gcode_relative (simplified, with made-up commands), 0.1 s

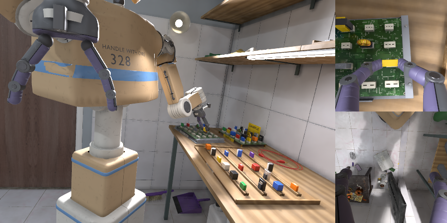R 241 -342 1139, 0 0 -100, 77 64 0, 126, tips 0 -74 146, 0 74 147. L 164 659 881, 31 42 -85, 80 -60 0, 19, tips 0 17 145, 0 -19 145. Base. Camera 546 -554 1204, -47 86 -19, 86 49 11

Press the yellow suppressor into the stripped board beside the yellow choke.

T2 G91 G1 X0.5 Y-0.9 Z-5.2 A0.0 B0.0 C0.0 S4.4
